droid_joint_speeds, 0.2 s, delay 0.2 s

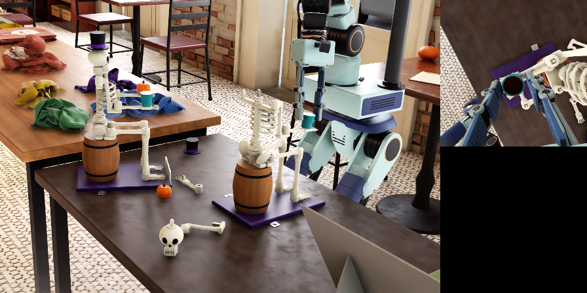R joints -9 26 32 96 -13 50 -36, 482 320 270, 14 17 -97, 98 -18 11, 44. Torso joints 310. Base. Camera 1569 1392 741, -56 -75 -36, -81 59 4

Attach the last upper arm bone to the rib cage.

[0.04, -0.13, 0.06, -0.22, 0.11, 0.34, -0.07, 0.68, 0.000, 0.000, 0.000, 0.00]
